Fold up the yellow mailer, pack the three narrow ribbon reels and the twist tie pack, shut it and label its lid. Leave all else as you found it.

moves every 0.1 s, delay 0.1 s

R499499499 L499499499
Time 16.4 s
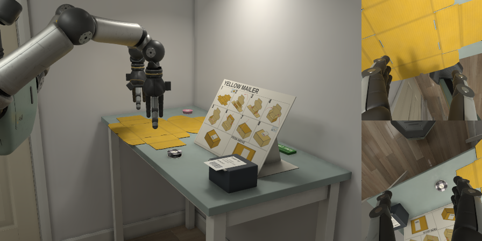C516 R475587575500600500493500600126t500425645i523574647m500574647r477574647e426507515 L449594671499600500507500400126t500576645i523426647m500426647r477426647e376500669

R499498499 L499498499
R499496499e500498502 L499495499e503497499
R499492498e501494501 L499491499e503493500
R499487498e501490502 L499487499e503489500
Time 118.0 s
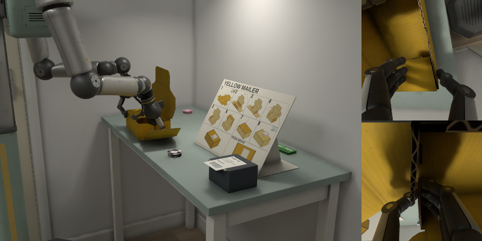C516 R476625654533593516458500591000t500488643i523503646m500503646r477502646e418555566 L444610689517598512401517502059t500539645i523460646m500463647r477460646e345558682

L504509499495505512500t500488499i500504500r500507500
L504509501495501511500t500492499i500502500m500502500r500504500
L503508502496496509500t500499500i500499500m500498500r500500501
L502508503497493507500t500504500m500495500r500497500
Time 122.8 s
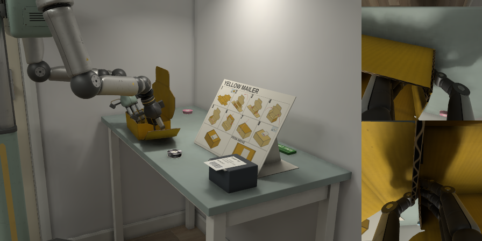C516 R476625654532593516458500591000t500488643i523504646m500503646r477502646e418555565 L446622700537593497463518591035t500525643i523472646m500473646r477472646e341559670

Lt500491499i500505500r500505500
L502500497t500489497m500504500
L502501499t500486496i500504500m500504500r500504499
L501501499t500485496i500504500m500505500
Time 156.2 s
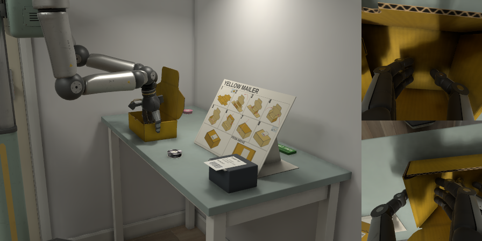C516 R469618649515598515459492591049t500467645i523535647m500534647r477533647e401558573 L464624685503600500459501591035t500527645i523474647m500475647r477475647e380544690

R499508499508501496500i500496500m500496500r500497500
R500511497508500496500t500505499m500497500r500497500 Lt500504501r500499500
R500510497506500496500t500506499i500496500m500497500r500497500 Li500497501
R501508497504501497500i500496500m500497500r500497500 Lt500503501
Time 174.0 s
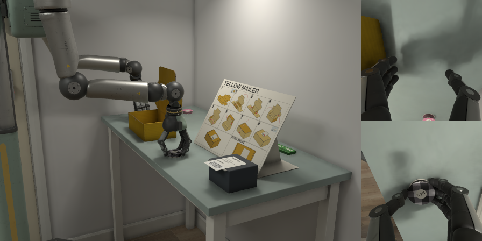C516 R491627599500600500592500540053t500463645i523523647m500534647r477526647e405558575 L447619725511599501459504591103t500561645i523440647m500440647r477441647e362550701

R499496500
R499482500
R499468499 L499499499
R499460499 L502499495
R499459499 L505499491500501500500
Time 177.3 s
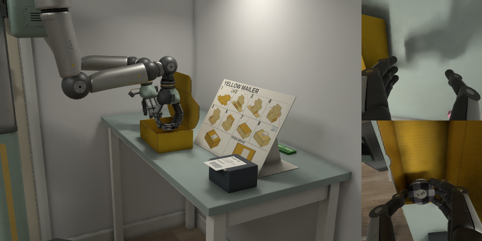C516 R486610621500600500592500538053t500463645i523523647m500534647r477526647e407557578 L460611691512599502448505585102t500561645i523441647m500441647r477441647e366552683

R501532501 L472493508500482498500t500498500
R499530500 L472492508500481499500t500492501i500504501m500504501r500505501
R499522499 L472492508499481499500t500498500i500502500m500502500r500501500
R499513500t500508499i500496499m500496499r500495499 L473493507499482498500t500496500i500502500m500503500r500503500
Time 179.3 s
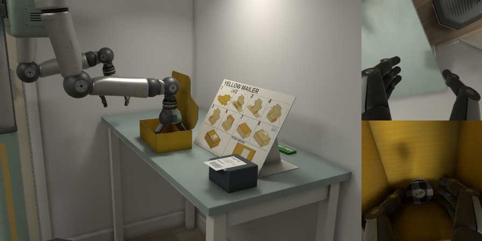C516 R487626621500600500593500537075t500451645i523543647m500544647r477544647e407557579 L420600705517598511401516505090t500555645i523447646m500447647r477447647e329558666

R499460499t500503500 L474496507499483498500m500499500
R498455499t500503500 L471495508500481498500t500495500i500503500m500501500r500502500
R497457499500499499500 L470495509500481498500t500499500i500502500
R494463498501497498500 L472496508499481498500t500497500i500502500
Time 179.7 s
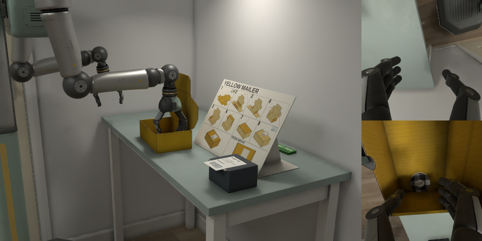C516 R487609621501600500593499537072t500454645i523543647m500544647r477544647e407557577 L409598708516598514404519481087t500552645i523449646m500447647r477449647e320557663

R488471495502494497500 L472496508499481498500t500491500i500506500m500505500r500506500
R480482492503491494500e478504483 L472496507499482499500t500499500i500501500m500503500r500502500
R474488490504489492500 L477496506500485499500t500496500i500503500m500503500r500503500
R472490490504488491500 Lt500503500i500498500m500501500r500499500
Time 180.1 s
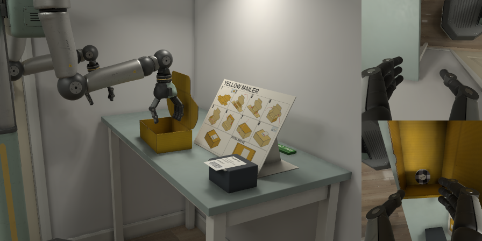C516 R481598619508600504588491547071t500454645i523543647m500544647r477544647e398559571 L398597712515598515413520455080t500548645i523452646m500451647r477452646e312555658

R478492492503490493500 L497499501
hold
R499499500500499499500
hold
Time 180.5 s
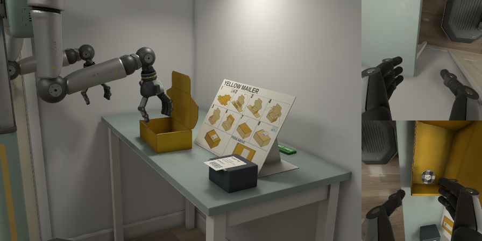C516 R473595616515598509581483556071t500454645i523543647m500544647r477544647e389559567 L396597713515597517415521452081t500550645i523451646m500451647r477452647e312555659

R499500499
B500500498
B502501492
B503502482
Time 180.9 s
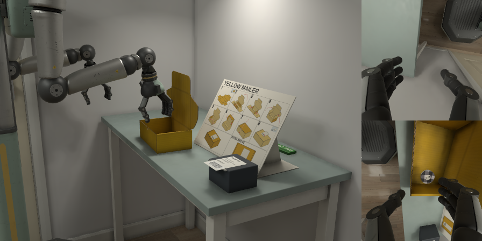C516 R474596616515598508581483556071t500454645i523543647m500544647r477544647e389559566 L397597713515598516415521452081t500550645i523451646m500451647r477452647e312555659

B505503472
B507503463
B509503456
B510504447
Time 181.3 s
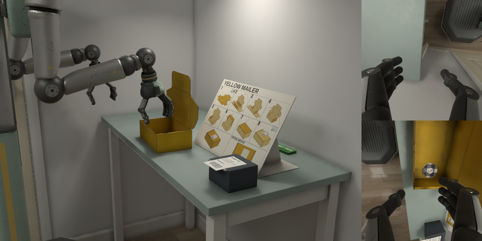C516 R475595609516598507585483549071t500454645i523543647m500544647r477544647e387559565 L405597711516598515411521459081t500550645i523451646m500451647r477452647e317555663

B511505441
B512505433
B513506428
B514506426
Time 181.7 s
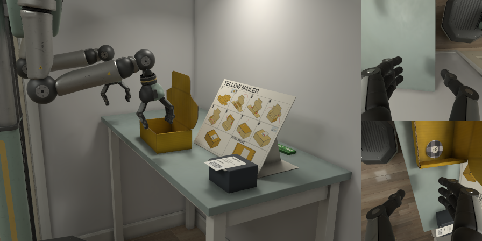C516 R475595590517598504593483533071t500454645i523543647m500544647r477544647e381559563 L425597703518598512405521475081t500550645i523451646m500451647r477452647e329555672

B515506423
B515506421
B516506417
B516506419
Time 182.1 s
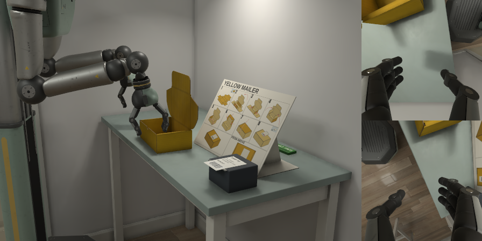C516 R471595567517598500598483511071t500454645i523543647m500544647r477544647e373559562 L448597688521598508402521498081t500550645i523451646m500451647r477452647e348555680

B515506419
B514506422
L498499500 B514506427
B514506431
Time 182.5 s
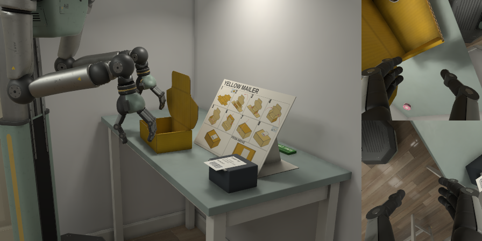C516 R461596544517598496598483487071t500454645i523543647m500544647r477544647e364559563 L468597667522598502405521522081t500550645i523451646m500451647r477452647e369555684

B512505437
B511504442
B509504451
B508504457
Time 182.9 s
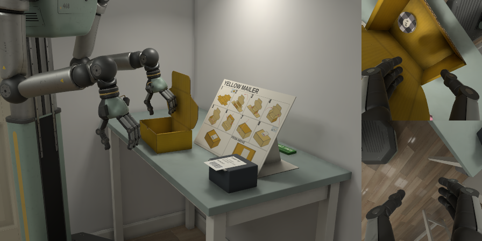C516 R449596528516598493593483469071t500454645i523543647m500544647r477544647e358559565 L480597647522598498411521540081t500550645i523451646m500451647r477452647e386555683

B506503467
B504502476
B502501486
hold
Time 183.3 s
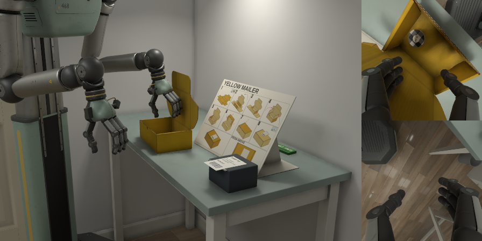C516 R441596520515598491589483459071t500454645i523543647m500544647r477544647e355559567 L484597636522598496415521549081t500550645i523451646m500451647r477452647e394555681

hold
hold
hold
hold
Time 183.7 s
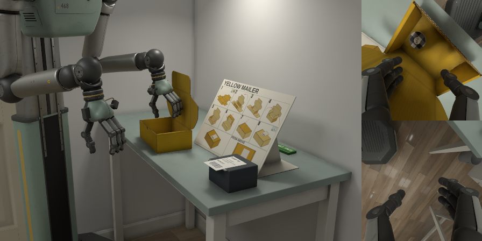C516 R440595520515598491589483458071t500454645i523543647m500544647r477544647e354559567 L484597635522598496416521550081t500550645i523451646m500451647r477452647e395555681

L489498515504493501500
L478497530508486503500
L474496537509484504500
L474496537509484504500
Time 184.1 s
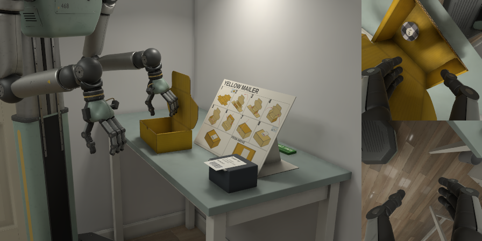C516 R440596519515598491589483458071t500454645i523543647m500544647r477544647e354559567 L479596643519598505409515539081t500550645i523451646m500451647r477452647e394553688

L475497537510484504500
L476498537510484504500
L478500539510486503500e488489517
L480503542509488502500e487487518
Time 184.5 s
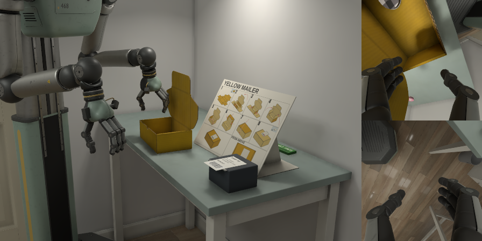C516 R440596520515598491589483458071t500454645i523543647m500544647r477544647e354559567 L468596659510597522402506518081t500550645i523451646m500451647r477452647e390549697

L484506546509490502500
L487508548509492502500
L489510550509493501500
L491511551508494501500
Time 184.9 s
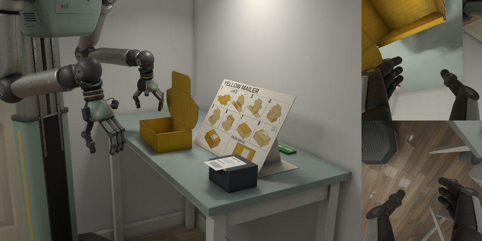C516 R440595520515598491589483458071t500454645i523543647m500544647r477544647e355559567 L462599682503593537400502503081t500550645i523451646m500451647r477452647e384541708

L497509550506495501500
L503506547503496500500
L511504545500497500500
L517503545498498500500
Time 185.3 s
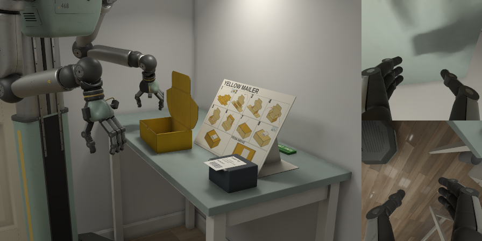C516 R440595520515598491589483458071t500454645i523543647m500544647r477544647e355559567 L463603701500591542400501497081t500550645i523451646m500451647r477452647e381538710

L525500542495500500500
L530498541492501500500
L533498539491501499500
L534498539491501499500
